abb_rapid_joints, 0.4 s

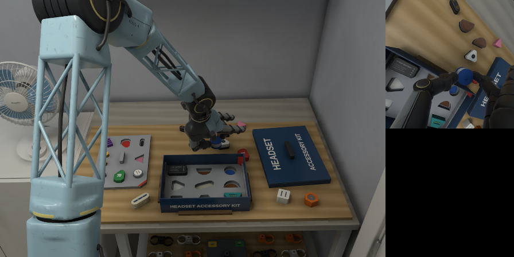R joints 15 34 -24 115 49 19 -8, 623 -379 106, 30 -16 -94, 29 -92 25, 34, tips 0 8 167, 30 126 155, 0 65 178, -30 126 155. Torso joints 534. Base. Camera -302 -151 943, 77 -15 -63, -22 -98 -3
MoveAbsJ [15.2,33.6,-24.2,115.4,49.1,19.4,-7.7], vmax, fine, tool0;
g_MoveTo 33.5;
Set_thumb [0.0,7.8,167.0];
Set_index [30.3,126.3,155.3];
Set_middle [0.0,64.6,178.4];
Set_ring [-30.3,126.4,155.4];
Set_torso [534.2];
Set_base [0.0,0.0,0.0];

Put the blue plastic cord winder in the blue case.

MoveAbsJ [-2.2,39.8,-45.0,115.7,50.0,23.2,23.9], vmax, fine, tool0;
g_MoveTo 18.2;
Set_thumb [0.0,11.7,164.6];
Set_index [30.3,125.9,155.8];
Set_middle [0.0,52.3,179.0];
Set_ring [-30.3,127.2,154.5];
Set_base [0.1,0.0,0.0];
